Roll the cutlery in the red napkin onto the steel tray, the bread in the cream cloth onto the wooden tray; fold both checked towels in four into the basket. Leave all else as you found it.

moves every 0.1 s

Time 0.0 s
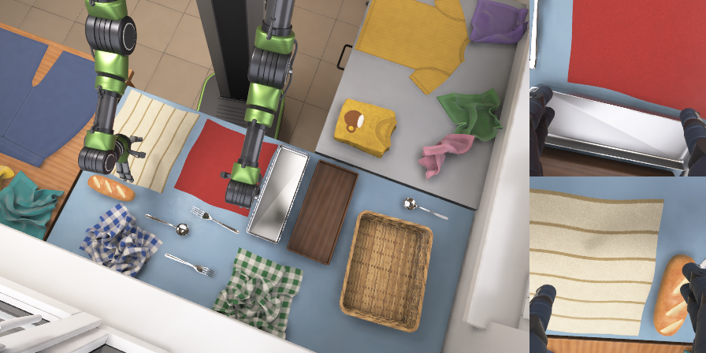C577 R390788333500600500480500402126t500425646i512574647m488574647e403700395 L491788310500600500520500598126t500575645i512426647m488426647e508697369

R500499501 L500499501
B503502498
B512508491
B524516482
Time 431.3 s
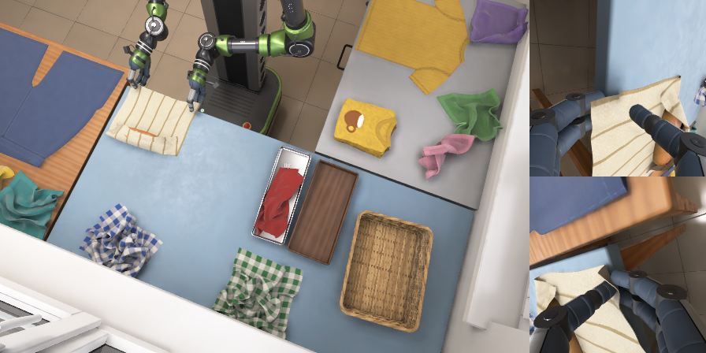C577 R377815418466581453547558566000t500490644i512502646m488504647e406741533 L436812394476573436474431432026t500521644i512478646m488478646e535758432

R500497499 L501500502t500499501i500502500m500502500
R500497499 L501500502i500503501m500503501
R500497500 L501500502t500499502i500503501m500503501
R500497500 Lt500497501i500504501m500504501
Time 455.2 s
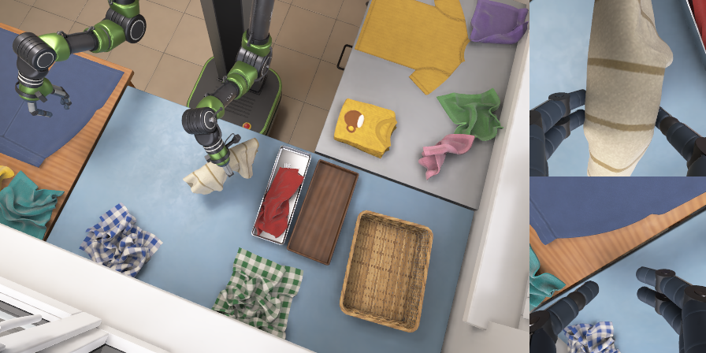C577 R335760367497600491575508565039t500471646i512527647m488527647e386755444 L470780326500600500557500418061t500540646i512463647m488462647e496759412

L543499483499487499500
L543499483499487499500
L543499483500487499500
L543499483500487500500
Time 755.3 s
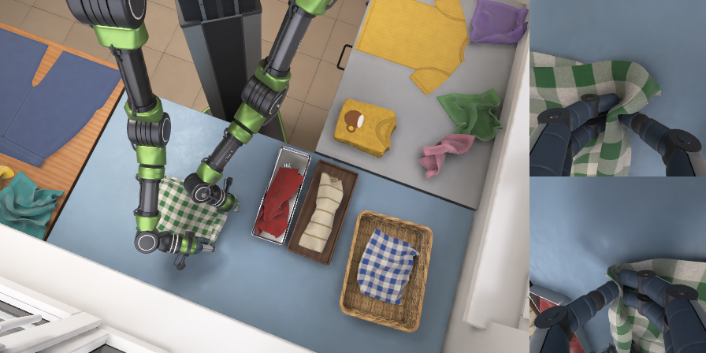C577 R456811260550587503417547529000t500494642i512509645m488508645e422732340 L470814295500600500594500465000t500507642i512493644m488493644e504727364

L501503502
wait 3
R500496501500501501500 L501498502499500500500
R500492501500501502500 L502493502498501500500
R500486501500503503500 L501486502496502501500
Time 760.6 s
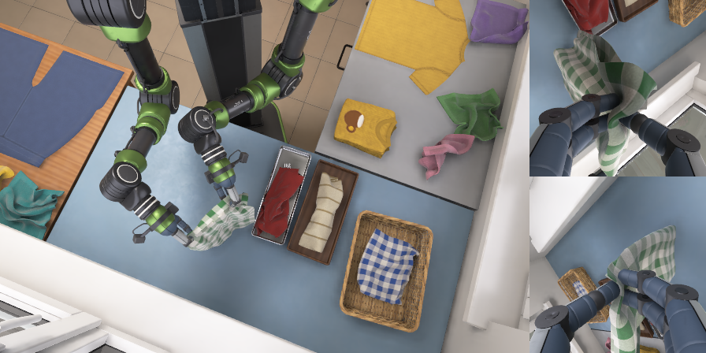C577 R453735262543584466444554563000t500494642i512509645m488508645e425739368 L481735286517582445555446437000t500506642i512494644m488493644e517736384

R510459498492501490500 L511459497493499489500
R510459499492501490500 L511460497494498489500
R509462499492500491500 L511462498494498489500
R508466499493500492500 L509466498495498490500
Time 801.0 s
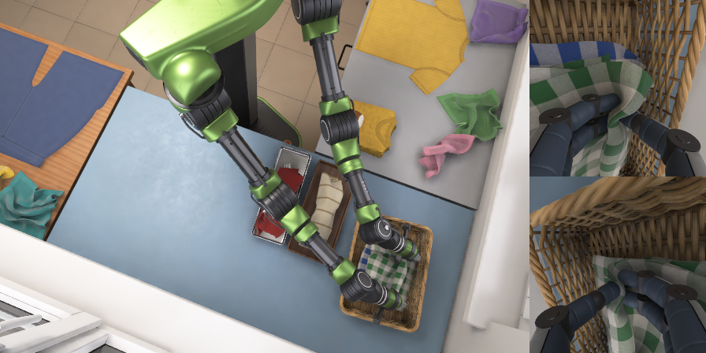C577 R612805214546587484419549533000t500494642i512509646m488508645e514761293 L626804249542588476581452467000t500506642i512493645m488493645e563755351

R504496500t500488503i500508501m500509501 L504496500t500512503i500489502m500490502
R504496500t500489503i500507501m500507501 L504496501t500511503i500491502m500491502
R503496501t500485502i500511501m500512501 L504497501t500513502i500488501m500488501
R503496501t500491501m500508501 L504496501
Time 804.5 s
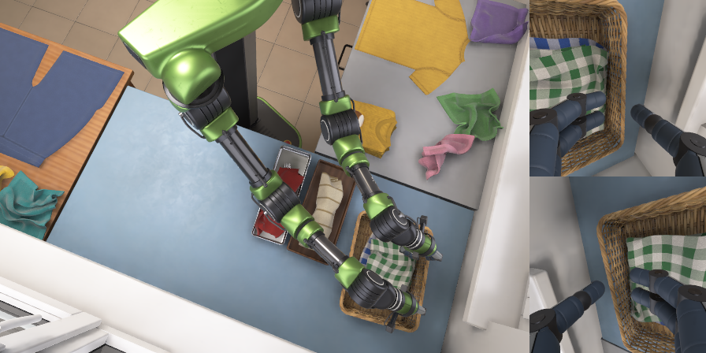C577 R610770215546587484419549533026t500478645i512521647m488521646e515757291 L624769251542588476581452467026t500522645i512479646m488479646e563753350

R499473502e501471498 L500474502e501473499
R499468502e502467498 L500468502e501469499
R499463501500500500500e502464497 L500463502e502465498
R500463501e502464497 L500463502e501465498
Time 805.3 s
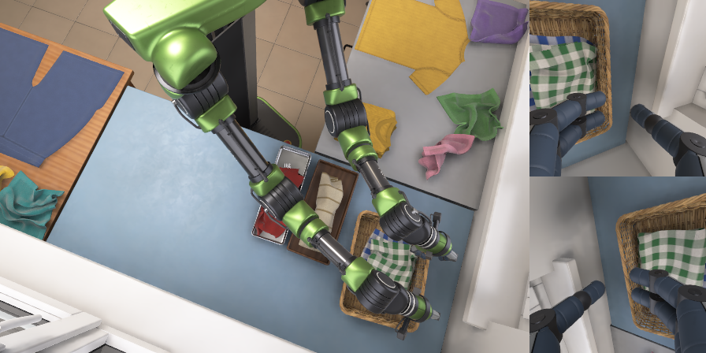C577 R610751215546587484419549533026t500478645i512521647m488521646e515739291 L624749251542588476581452467026t500522645i512479646m488479646e563735350

R499471502e501469499 L500471502e501470499
R499470502e501468499 L499470502e501469499
R499469502e501467499 L499469502e501468499
R500469502e502466499 L499468502e501467499
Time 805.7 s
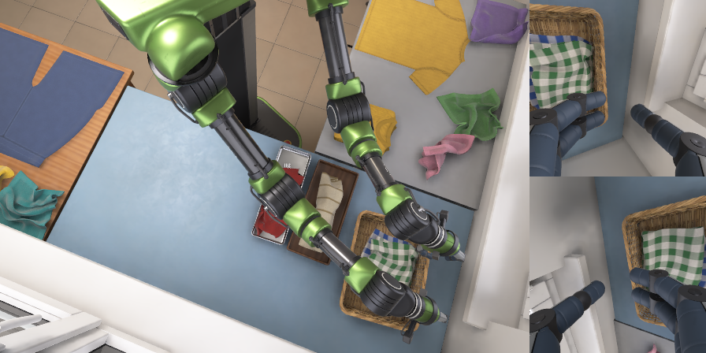C577 R609741215546587484419549533026t500478645i512521647m488521646e515730291 L624740251542588476581452467026t500522645i512479646m488479646e563726350

R500468502e502466499 L500468502e501467499
R500469502e502467499 L500469502e501467499
R500469502e502467499 L500469502e501468499
R500470502e501467499 L500470502e501468499
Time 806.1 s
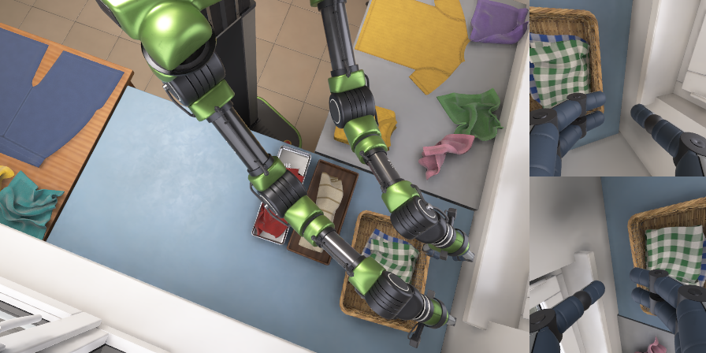C577 R610732215546587484419548533026t500478645i512521647m488521646e515720291 L624730251542588476581452467026t500522645i512479646m488479646e563716350

R500469502e501467499 L500469502e501468499
R499469502e501467499 L500470502e501468499
R499469502e501467498 L500469502e501467499
R499469502e501466498 L500469502e501467499
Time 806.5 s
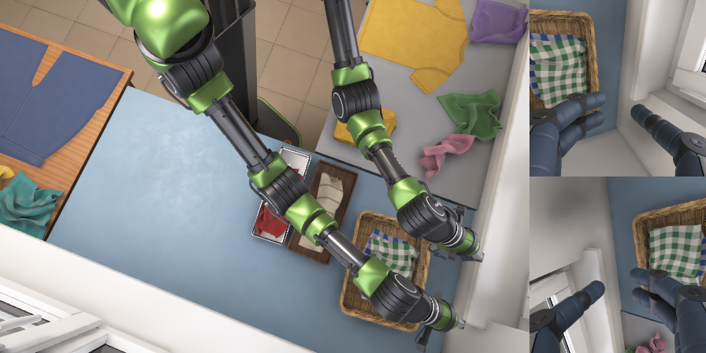C577 R609723215546587484419548533026t500478645i512521647m488521646e515711291 L624721251542588476581452467026t500522645i512479646m488479646e563707350

R500469502e502466499 L500469502e501467499
R500472502e501467499 L500472502e501468499
R500476502e501470499 L500477502e501471500
R500482502e501476499 L500483502e501477500
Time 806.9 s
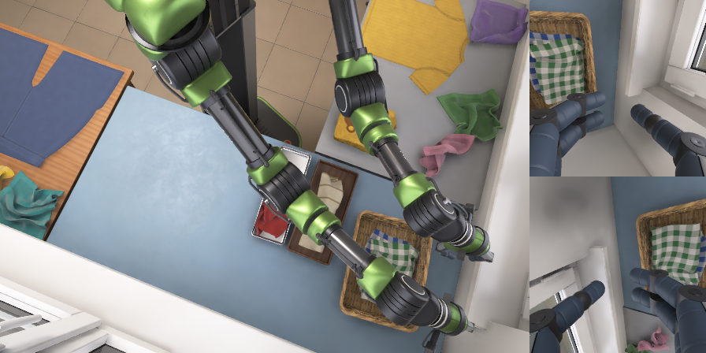C577 R609715215546587484419548533026t500478645i512521647m488521646e515702291 L624713251542588476581452467026t500522645i512479646m488479646e563698350

L500489502
hold
L500497502
hold
hold
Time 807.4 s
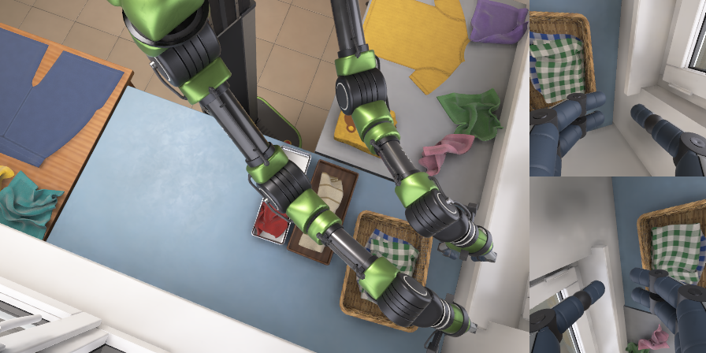C577 R610713215546587484419548533026t500478645i512521647m488521646e514699291 L624711251542588476581452467026t500522645i512479646m488479646e563695350

R496498504t500499500i500501500m500501500 L498499504t500501500i500499500m500499500
R492499507t500496500i500504500m500504500 L496499507t500504500i500496500m500496500
R485500511 L493501511499499500500
R478502516t500496500i500504500m500504500 L489502516498498501500t500504500i500496500m500496500
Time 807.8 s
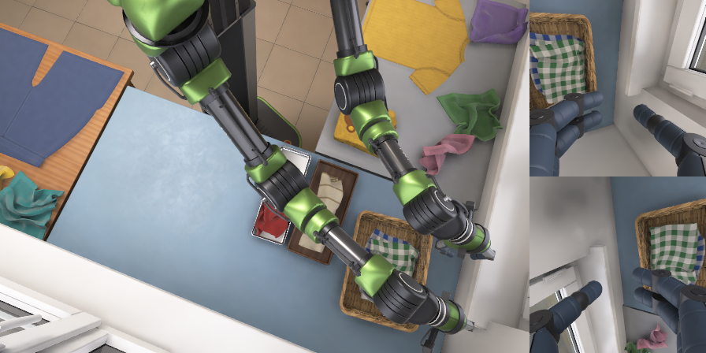C577 R607713216546587484419549533033t500475645i512524647m488524646e513701292 L623712252542588475582452468032t500526645i512476646m488476647e562696351

R471503520499500500500t500495500i500505500m500505500 L486503520498498501500t500505500i500495500m500495500
R466504523 L484504524498498502500
R463504525498501500500t500494500i500507500m500507500 L482504525498498501500t500506500i500493500m500493500
R461504526t500496500i500504500m500504500 L482505526498497502500t500503500i500496500m500496500
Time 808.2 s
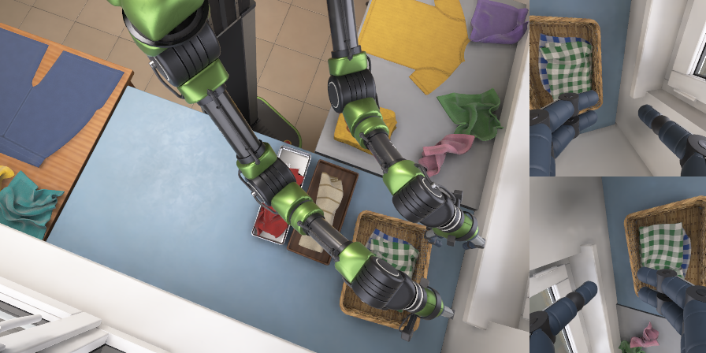C577 R597715223546587482419549532044t500469645i512529647m488530647e507711297 L618713259541588474583453471043t500531645i512471646m488471647e560704356

R461504526t500493500i500508500m500507500 L481505526497497501500t500507500i500492500m500492500
R461504526499500500500t500496500i500504500m500503500 L482505526497497502500t500504500i500496500m500496500
R462504526t500492500i500508500m500508500 L481506526498497502500t500508500i500491500m500492500
R461505526499500500500t500497500i500504500m500504500 L482506526498497502500t500503500i500496500m500496500
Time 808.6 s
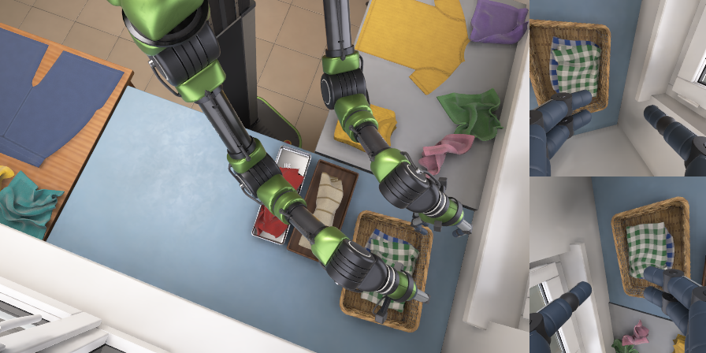C577 R586716229546587481419550532054t500464645i512535647m488534646e499721304 L613715266540587473585453474054t500536645i512465646m488465647e556711361

R461505526t500491500i500509500m500509500 L482506527498497501500t500509500i500491500m500491500
R461505526499500501500t500497500i500504500m500504500 L482505526498497501500t500504500i500497500m500496500
R462504526498500501500t500491500i500509500m500509500 L481505526498497501500t500509500i500491500m500491500
R462504526t500497500i500503500m500504500 L481505526498497502500t500503500i500496500m500497500
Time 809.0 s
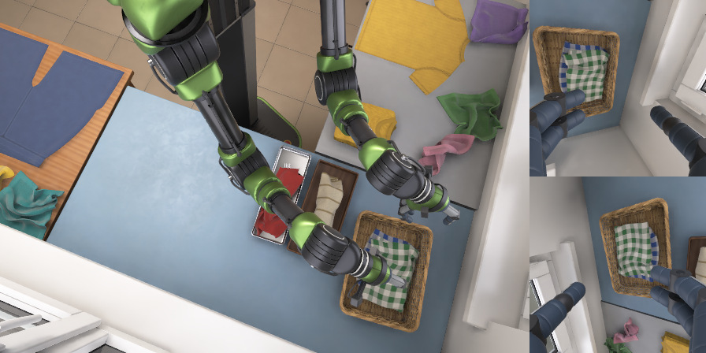C577 R572718238546586479419550531071t500456646i512543647m488543647e491728311 L607717274540587472586454479071t500545646i512457647m488457647e553717367

R461505526t500490500i500509500m500510500 L482505526498497502500t500509500i500490500m500491500
R461505526499501500500t500496500i500504500m500504500 L482505526497497502500t500504500i500496500m500496500
R461505526t500490500i500510500m500510500 L482506526t500510500i500491500m500490500
R461504526499501500500t500496500i500504500m500504500 L481506526498497502500t500504500i500497500m500496500
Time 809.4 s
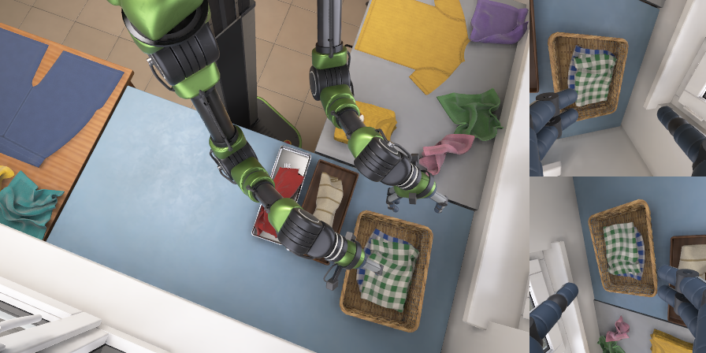C577 R560720245546586478420551531086t500448646i512551647m488551647e483734319 L601719282539587471587455482086t500552646i512449647m488449647e550723373

R462504526498500500500t500491500i500510500m500509500 L482505526498497502500t500509500i500490500m500490500
R462504526t500496500i500504500m500504500 L482505526498497502500t500504500i500496500m500496500
R461505525t500491500i500510500m500509500 L482506526498497501500t500509500i500490500m500490500
R461504525499500500500t500496500i500504500m500505500 L481506526497497501500t500504500i500496500m500496500
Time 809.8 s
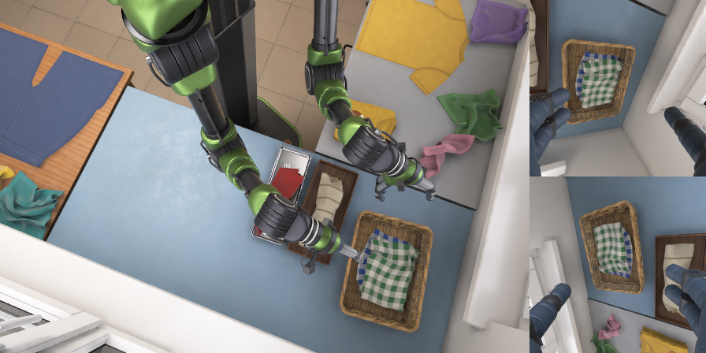C577 R548721253546586476420552530102t500440646i512559647m488559647e475738327 L595721290539587470589456486102t500560646i512441647m488441647e547727379

R461505526t500491500i500509500m500509500 L482506526t500509500i500491500m500491500
R462504526499500500500t500495500i500505500m500505500 L482505526497498502500t500505500i500495500m500496500
R462505526498501500500t500491500i500509500m500509500 L482505526498497502500t500509500i500491500m500491500
R462505525t500495500i500505500m500504500 L482505526498497502500t500504500i500495500m500495500
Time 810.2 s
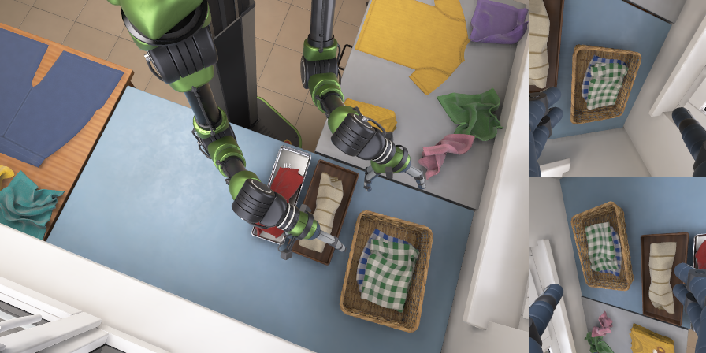C577 R537723260546585475420552530116t500433646i512566647m488566647e468741337 L590722296538587468590457489115t500567646i512434647m488435647e544731386

R464505524t500493500i500507500m500507500 L483505525498497502500t500507500i500493500m500492500
R468504522499500500500 L485505522
R476503517t500496500i500504500m500504500 L488504517499498501500t500505500i500496500
R483501512 L492503512499499501500m500499500
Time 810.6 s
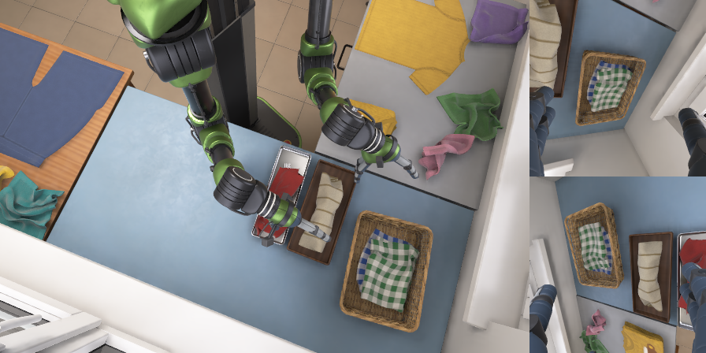C577 R526724267546585474420553530126t500425646i512574647m488574647e463742348 L585724303538587468591458493126t500575646i512426647m488426647e542734392

R490500507 L495501507
hold
hold
hold
hold
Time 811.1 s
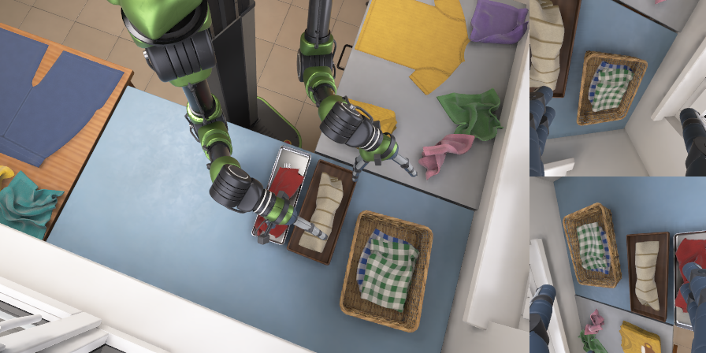C577 R525725268546585474420553530126t500425646i512574647m488574647e462742350 L584725304537587467591459493126t500575646i512426647m488426647e542735393

R500499502 B500500498
B498500491
B497499480
B495499469
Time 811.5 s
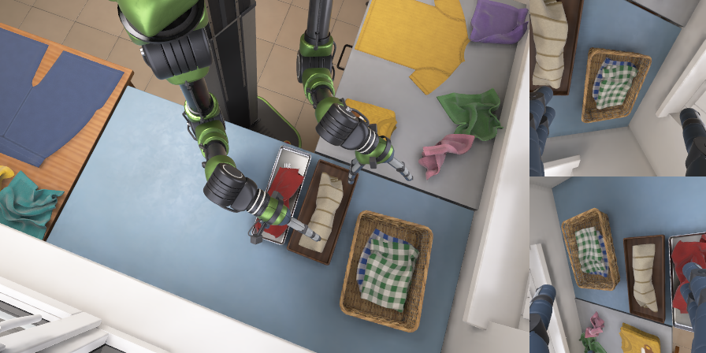C577 R519724267545585472421552533126t500425646i512574647m488574647e460742351 L580725301536587466590459489126t500575646i512426647m488426647e541735392

B493499459
B491499450
B491499442
B490499435
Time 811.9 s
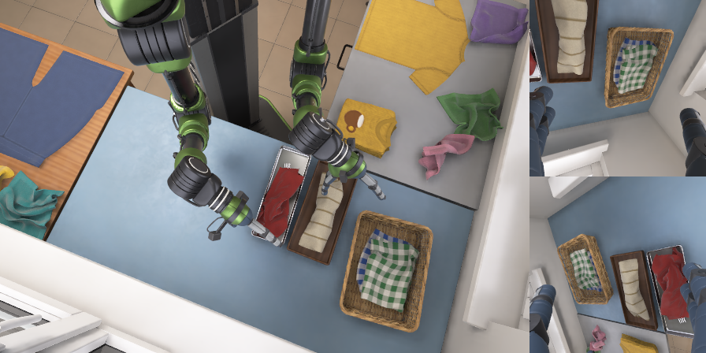C577 R494724266540585465428553545126t500425646i512574647m488574647e450742358 L559725290530587461588459476126t500575646i512426647m488426647e536735386

B488499429
B487498425
B487498422
B487498419
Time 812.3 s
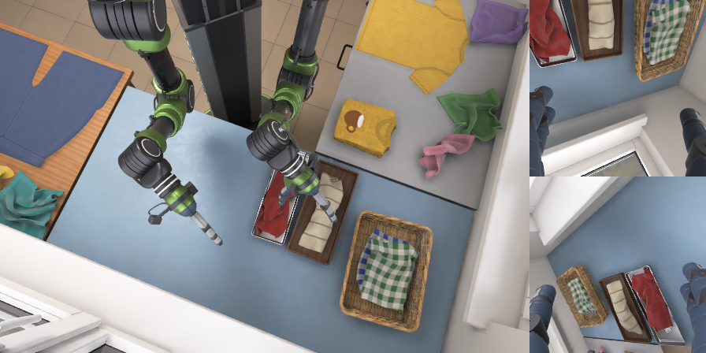C577 R458725271531585457440553560126t500425646i512574647m488574647e437742370 L528725280521587455580459456126t500575646i512426647m488426647e527735379

B487499419
B487499420
B487499423
B488498426
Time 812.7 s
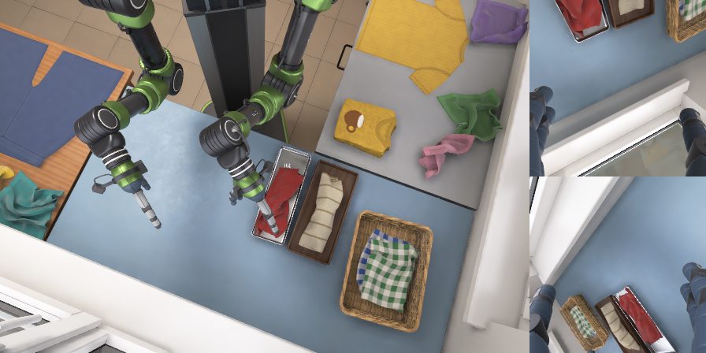C577 R424725285520585451455553572126t500425646i512574647m488574647e426742387 L493725278509587452567459439126t500575646i512426647m488426647e516735374

B489499432
B490499438
B491499446
B493499454
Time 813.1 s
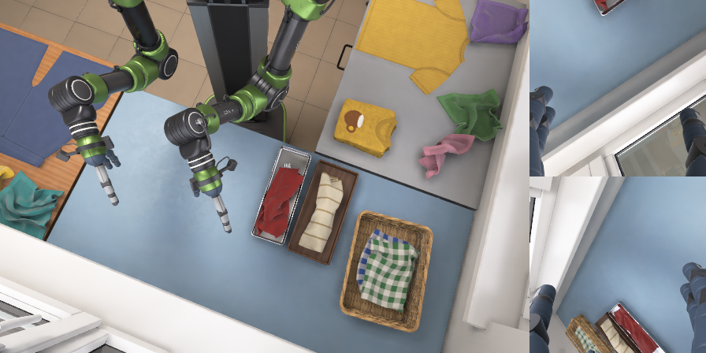C577 R401725301512585448469553579126t500425646i512574647m488574647e420742401 L468725281501587451556459428126t500575646i512426647m488426647e507735372

B494499464
B496499474
B497499485
hold
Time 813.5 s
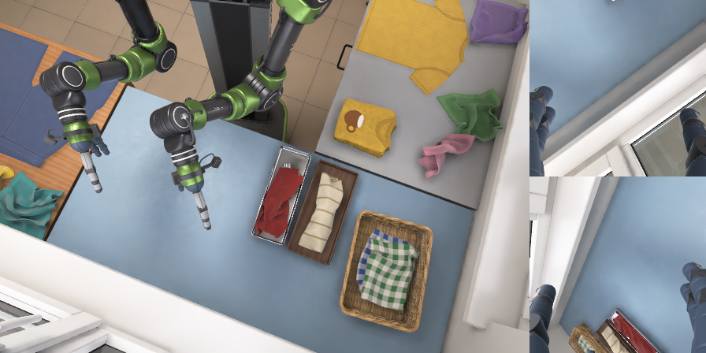C577 R393725308508585447474553581126t500425646i512574647m488574647e419742408 L458725284497587451551459424126t500575646i512426647m488426647e502735371

hold
hold
hold
hold
hold
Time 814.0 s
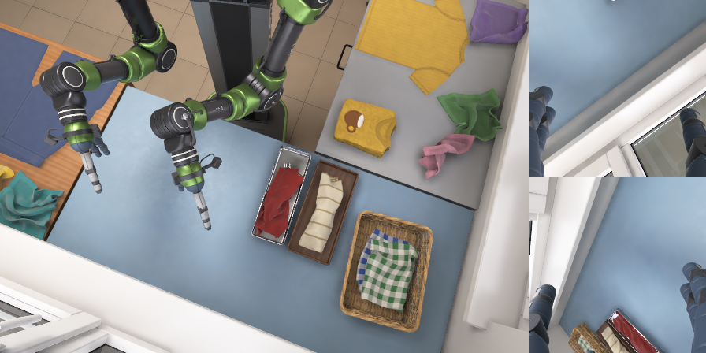C577 R393725308508585448474553581126t500425646i512574647m488574647e419742408 L458725283497587451551459424126t500575646i512426647m488426647e502735371

hold
hold
hold
hold
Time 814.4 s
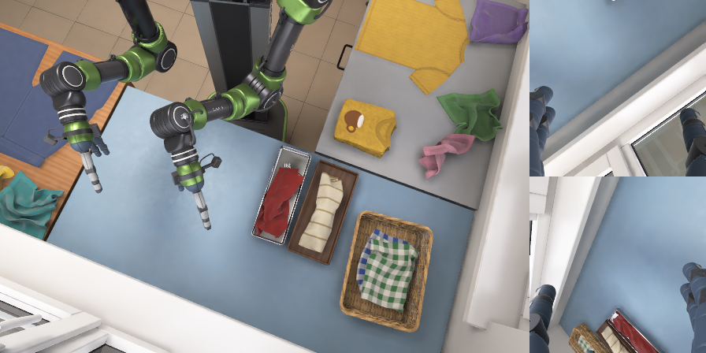C577 R393725308508585447474553581126t500425646i512574647m488574647e419742408 L458725284497587451551459424126t500575646i512426647m488426647e502735371

hold
hold
hold
hold
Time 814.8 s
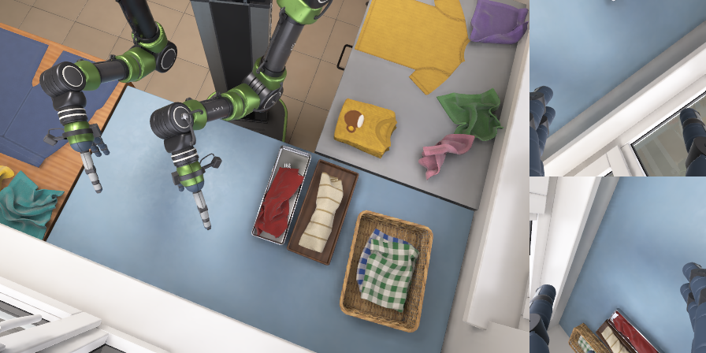C577 R393725308508585447474553581126t500425646i512574647m488574647e419742408 L458725284497587451551459424126t500575646i512426647m488426647e502735371

done
